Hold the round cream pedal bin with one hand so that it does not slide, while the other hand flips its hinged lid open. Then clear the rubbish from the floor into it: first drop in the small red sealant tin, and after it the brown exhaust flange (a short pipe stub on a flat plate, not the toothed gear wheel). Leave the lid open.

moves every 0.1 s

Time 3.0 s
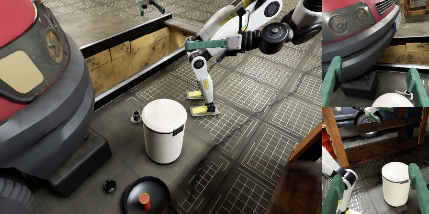C545 R487583536542524412411493456124e487501648 L524570406409524534540536584124e594480363

R500500500500500500460
R498503486502502500460 L503506505502496499500
R496507464505504501460 L508516513506490497500
R495508448506505501460 L512523518508485495500
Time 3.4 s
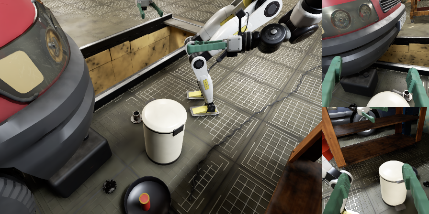C545 R486585527538528412409494458095e485503644 L526575409407525526533530590124e599484365

R494509444507506501460 L513524520509484495500
R493510445507507501460 L512524520509484495500
R493510446508507501460 L512523519508485494500
R493509445508507501460 L513523517507485493500
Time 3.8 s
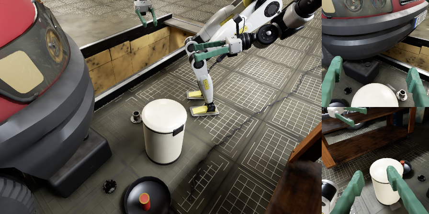C545 R483589503531537412406498466038e481508630 L531585417405530507512517598124e615496377

R493508444508507501460 L513523516507485492500
R494508445508507501469 L512522515507484492500
R493508446508506501500 L512521514507484492500
R493508446509506501500 L513520513507485492500
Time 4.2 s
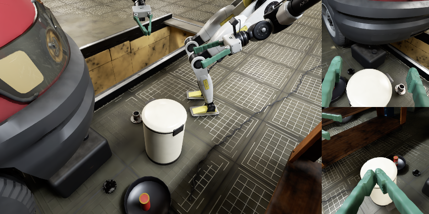C545 R480592480523547415403501474000e478511611 L536594424409541488490506599124e626504390

R493507445509506500500 L513520513506485492500
R494506445509506500500e501498443 L512520513506484491500
R494507446509506500500e504496441 L512520513506484491500
R495505460506505501500e505497455 L510514510505489493500
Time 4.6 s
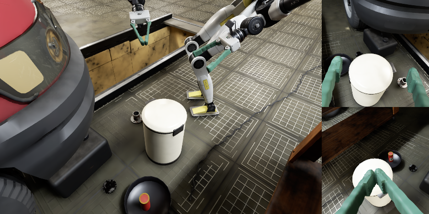C545 R477595457517557420402504482000e478511586 L542603429419553473468500595124e634512404

R498502481503503501500 L505506505502495497500
hold
hold
hold
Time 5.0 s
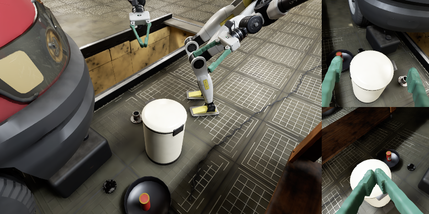C545 R477595454515558420401504484000e479511581 L542603430421554471466500594124e635513407

R500502500 L500501499
R500505500e500505500 L500504500e500502500
R500508500e500510501 L500508500e501505501
R501512501e499514502 L500511500e502508503
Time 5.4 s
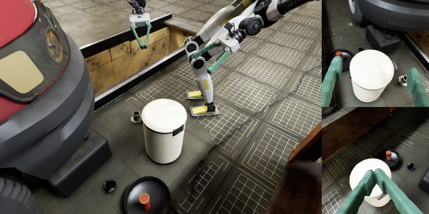C545 R477598454515558420401504484000e479513581 L542606429421554472467500594124e635514407

R501515500e498517501 L501515500e502511503
R500518500e498520501 L501518500e502514503
R499522500e499523501 L500521500e501517504
R499525500500500499500e500525500 L500525500e500519505
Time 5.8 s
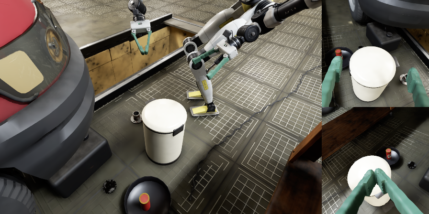C545 R477607455516558420401504484000e479521581 L543614430421554472467500594124e636520409

R500526500e499525499 L500526500500500499500e500519504
R501525500e498525500 L500525500e499519504
R500523500e497524502 L500522500e499518503
R500521500e496523502 L500521500e499518502
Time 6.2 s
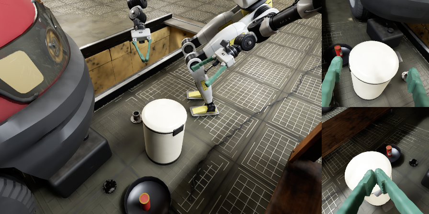C545 R477617454516558420401505484000e478532581 L543624429421555472466501594124e635529411

R500521500e496523502 L500521500e499517501
R500522500e496524502 L500521500e498518502
R500522500e496525502 L500522500e498518502
R500523500e496525502 L500523500e498519502
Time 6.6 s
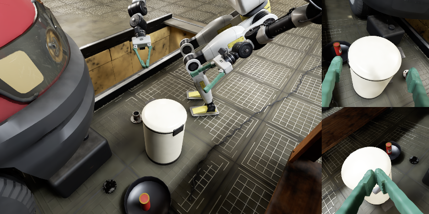C545 R477626455516558420401505484000e477542582 L543634429421555472467501594124e635537412

R500521500e495524502 L500522500e498518502
R500520500e495523503 L500520500e498517501
R500519500e495523502 L500519500e498516501
R500520500e495523502 L500520500e498517501
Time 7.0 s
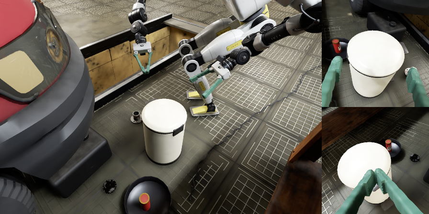C545 R477635455516558420401505484000e475552583 L543642429421555472466501594124e634544412

R500520500e494524502 L500521500e498517502
R500522500e495526502 L500522500e498518502
R499522500e495526502 L500521500e497518501
R500521500e494525502 L500520500e497517501
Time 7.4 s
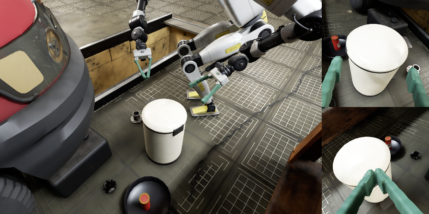C545 R477644455516558420401505484000e473563584 L543652429421555472467501594124e633552413

R500520500e493524503 L500520500e498517501
R500521500e494525503 L500521500e497518502
R500520500e494525502 L500521500e497518501
R500521500e494525502 L500521500e497518502
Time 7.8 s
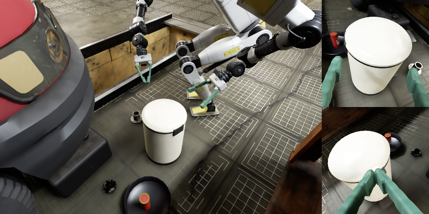C545 R477653455516558420401505484000e470573585 L543660429421555472467501594124e632560414

R499520500e494525502 L500520500e497517501
R500520500e494525502 L500520500e497517501
R500519500e494525502 L499520500e497517501
R500520500e494525502 L499520500e497517502
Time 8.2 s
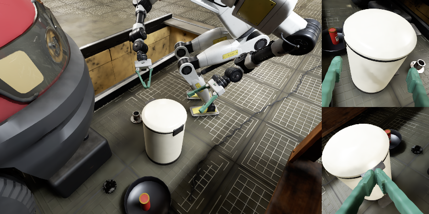C545 R477662455516558420401505484000e467584586 L542669429421555472466501594124e630567415

R499520500e495525502 L499520500e497517502
R499521500e496525502 L500521500e497518502
R499520500e496524502 L500521500e497517502
R500519500e496523501 L500520500e497517502
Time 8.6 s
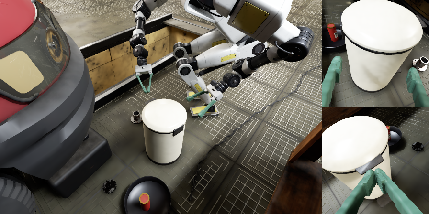C545 R477670455516558420401505484000e465595587 L542678429421555472467501594124e629575416

R500519500500500501500e497522501 L500520500500500501500e497517503
R500519500e498521501 L499519500e498516504
R500518500e498520501 L499518500e498515503
R500515500e498519501 L500516500e498513502
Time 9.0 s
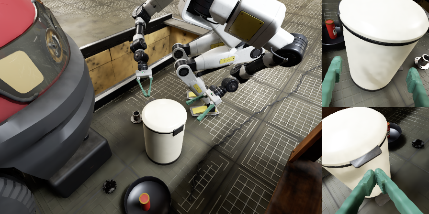C545 R477678455515559420401504484000e464604587 L542686429421554472467500594124e628582417

R500512500e499516501 L500513500e499510501
R500509500e500511501 L501509500e500506502
R500505500e501506500 L501505500e501503502
hold
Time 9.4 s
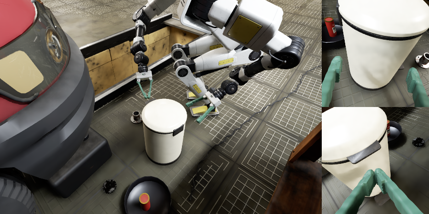C545 R477681455516558420401504484000e464609588 L542689429421554472467500594124e628585418

R500501500
hold
hold
hold
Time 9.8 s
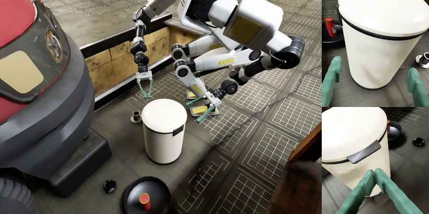C545 R477681455515558420401504484000e464609588 L542689429421554472467500594124e628585418

hold
hold
hold
hold
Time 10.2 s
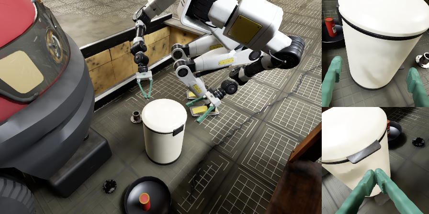C545 R477681455515558420401504484000e464609588 L542689429421554472466500594124e628585418

hold
hold
R502505493498500500500 L490510497500500502500
R504510487495499499500 L479520495499500503500
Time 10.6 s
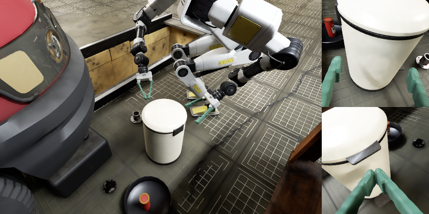C545 R477683453516557419401504483000e465609587 L540692429420552472467500594124e627587419

R505512485495499499500 L475524494499500503500
R504510487496499499500 L478521495499500503500
R505507488497499499500 L482516495
R504505490498500500500 L486512496500500501500
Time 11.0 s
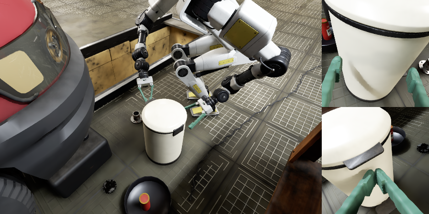C545 R479686447518552416402504481000e469613582 L531700427418549471467500594124e622598421

R504503491 L489508497500500501500
R503502491499500500500 L491505497
R504501491 L491503496
R505500491 L492503496
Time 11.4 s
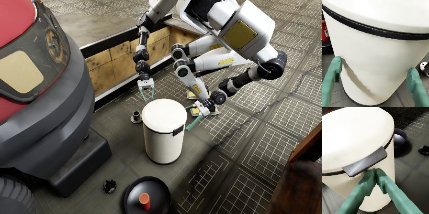C545 R481687443518551416402504481000e471614578 L527702425417548471466500594124e620601421

R503500495 L495502498
L497501499
hold
hold
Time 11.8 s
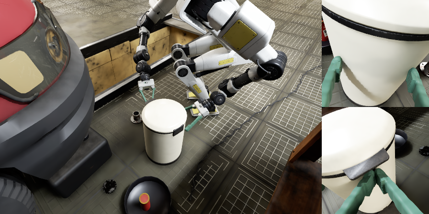C545 R481687442518551416402504481000e472614577 L526702425417548472467499595124e620601420

R500492499
R500484499
R500477500
R501474499
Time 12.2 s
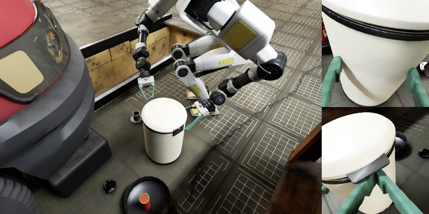C545 R481680442518551416402504482000e469612578 L526702425417548472467499595124e620601420

R502471497
R504469495
R507466492499500499500
R511463489498500498500
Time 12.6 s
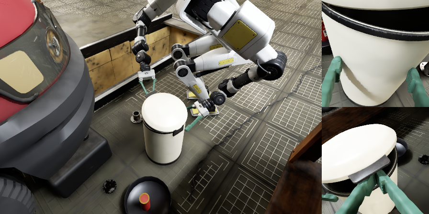C545 R483666440518550415402505482000e465608580 L526702425417548472467499595124e620601420

R514459487496499497500
R518456486494499497500
R521456486494499496500
R523457485494499496500
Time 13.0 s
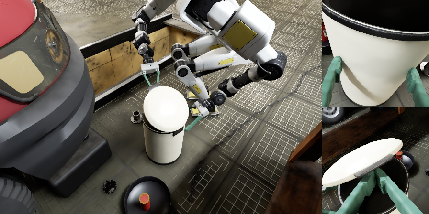C545 R491648434521543412402508480000e464606578 L526702425417548472467499595124e620601420

R526460484493499496500
R529462483493499496500
R533468480493498496500
R536475477493499496500
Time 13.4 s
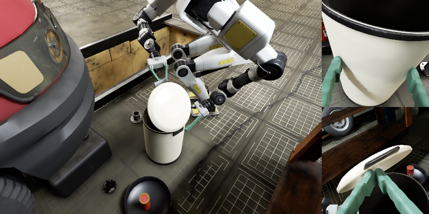C545 R503633426525533409403511478000e466606573 L526702425417548472467499595124e620601420

R539483476494499496500
R540488475494499496500
R538493476494498496500
R536497479494499496500
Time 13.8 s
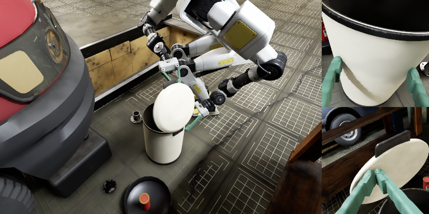C545 R519628415528523407404515474000e475611563 L526702425417548472467499595124e620601420

R532499482495499497500
R529501485496499497500
R522503488497500498500
R519505491497500498500
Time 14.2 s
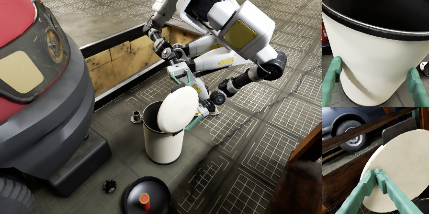C545 R531629409530517406405517473000e484616556 L526702425417548472467499595124e620601420

R516505492497499498500
R514506493
R508504496499500499500e511507498
hold
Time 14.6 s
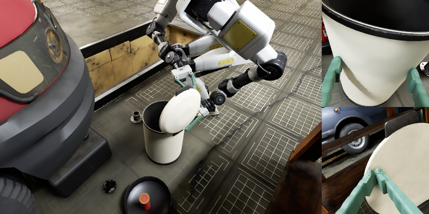C545 R535631407531513406406518472000e489618553 L526702425417548472467499595124e620601420

hold
R500500500
R499501502500500500540 L501499500499499500490
R490501514500500500540 L512493504500499500490
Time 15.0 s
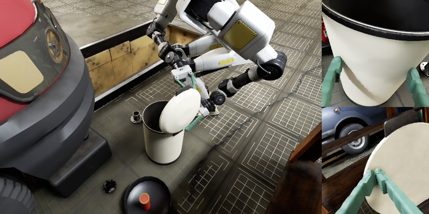C545 R535631408531513406406518472000e490619554 L527702425417548471467500594123e620602421

R480502527500500500540 L526488508500501500471
R475504534502501501540 L533491506502507499500
R476504535505501502540 L531499499504514499500
R475505537508502503540 L524507493505517499500
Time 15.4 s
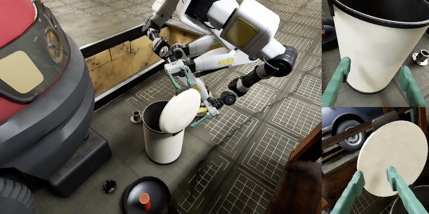C545 R525632422529519406405517474051e481619567 L539700426415550484480496598095e623593415

R475506541509503503540 L517512491505518499500
R475507543511503504540 L513514489505519499500
R475508544514503505540 L511515487505519499500
R476508544515504506537 L511515487505519498500
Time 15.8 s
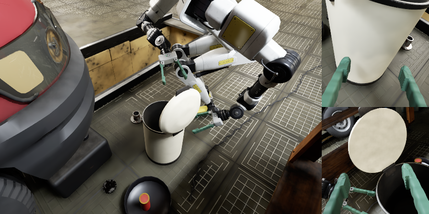C545 R515635441522537410403515482109e471615581 L545706421415551511507489599095e615590400

R476508545515504506500 L511515488505518498500
R476508545515504505500 L512515488505518498500
R475508545515504505500e475469518 L511515488505519498500
R475508545515504505500e475465514 L511515487505519498500
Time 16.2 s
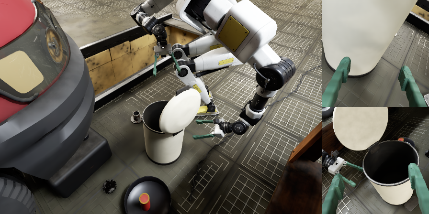C545 R505638460513556418401511491124e461605591 L550712416423551538533482593095e605592391

R475508545515504506500e476462510 L512515487505518498500
R476508546516505506500 L512514488505518498500
R476508546516505505500 L512514488505519498500
R475508546516504505500 L512515487505519498500
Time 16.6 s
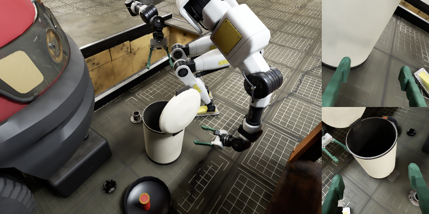C545 R495641480503573431400504500124e452590597 L555718411437549560556474579095e594598386

R476508543515504505500 L512515487505519498500
R484505527510503503500 L510514486504519498500
R494502510 L506513483503519497500
L497511478500518495500
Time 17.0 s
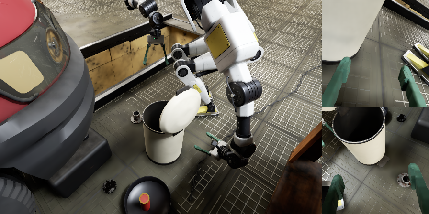C545 R490643490498580439400500503124e448580598 L558723404457547577573468560095e579610387

L486509472495518493500
L476505466491516492500
L469502463488513491500
L467500465487510492500
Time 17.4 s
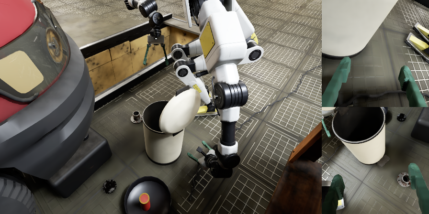C545 R490643490498580440400500503124e448580597 L547725390479561577581467548095e561606377

L469498467487508493500
L471498470487507493500
L472498472488507494500
L473498473489506494500
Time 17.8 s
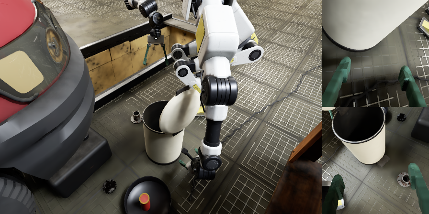C545 R490643490498580440400500503124e448580597 L535724377492575566583468546095e546594367

L480498480492505495500
L491499490
L498500499
hold
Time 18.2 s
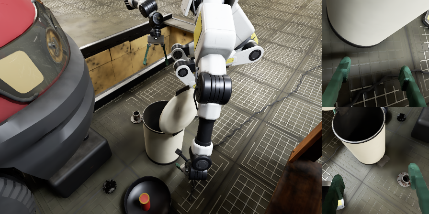C545 R490643490498580440400500503124e448580597 L531724373497578562583467545095e540590366

hold
hold
L488500489495502498500
L476499477491505496500e480493498
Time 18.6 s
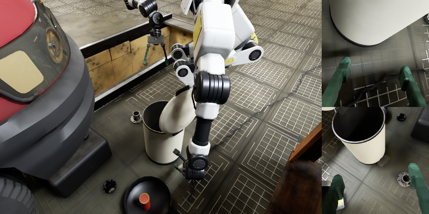C545 R490643490498580440400500503124e448580597 L527724371499581558583468545095e538589366

L470497471489507494500
L469498472487508494500
R500500500 L467498472485508494500
L467499474484508495500
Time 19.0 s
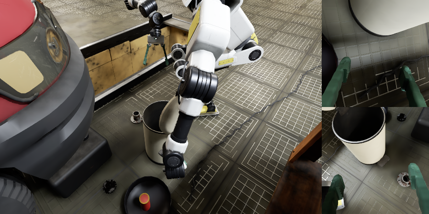C545 R490643490498580440400500503124e448580597 L514723359511591541586470542095e527586366

L467500477483509495500
L468501481482509496500
L469501484482509497500
L470501486482509498500
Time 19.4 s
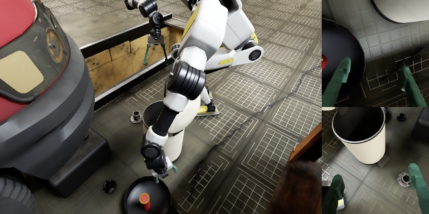C545 R490643490498580440400500503124e448580597 L501723351519597515590477538095e517583367

L470501486482509499500
L470501487482508499500
L470501487482508498500
L470501487482509498500
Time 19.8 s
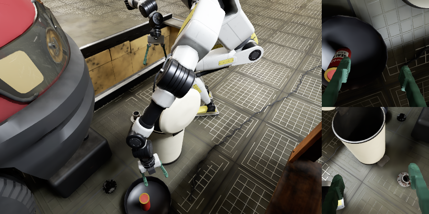C545 R490643490498580440400500503124e448580597 L488723345521597488594484532095e508583371

L470501486482509499500
L471501486482508499500
L474502486482508498500
L478504487482507497500
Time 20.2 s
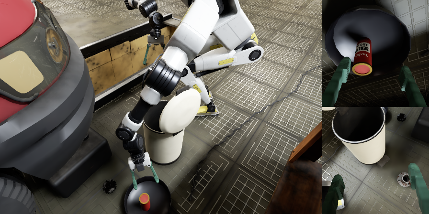C545 R490643490498580440400500503124e448580597 L477724340519590461597489523095e498588378

L484506488482506497500
L490509489481505497500
L495510489481504496500
L499510492485503497500
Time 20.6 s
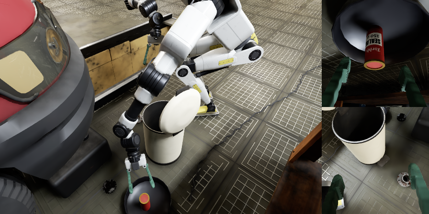C545 R490643490498580440400500503124e448580597 L472727335520576439598490520095e490600393

L503509494488502497500
L504508494489501497500
L503507497491501498500
L503504499495501499500
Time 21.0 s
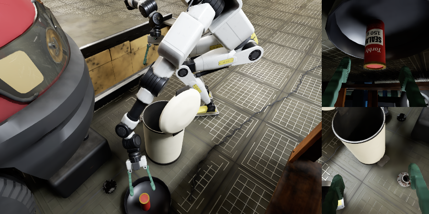C545 R490643490499580440400500503124e448580597 L473730333521567429598490519095e490614409

hold
L500501500
hold
hold
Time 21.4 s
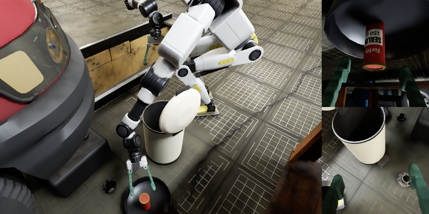C545 R490643490498580440400500503124e448580597 L474730333521566428598490519095e490616411

L501505495502501502500
L502510490503503504500
L503513487504503504500
L502514488504503504500
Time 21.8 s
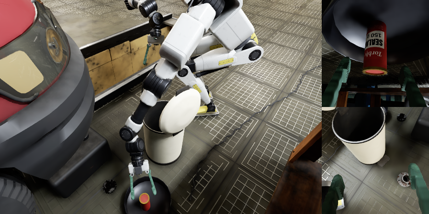C545 R490643490498580440400500503124e448580597 L474734329516570430599493516095e493616407

L501514489505504504500
L502513488505504505500
L502513488504504505500
L502512488504503504500
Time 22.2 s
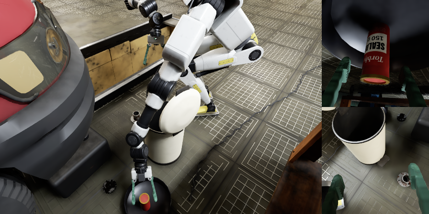C545 R490643490498580440400500503124e448580597 L475740324508575434599498510095e498618405

L501509494503502503500
L500503497
hold
hold
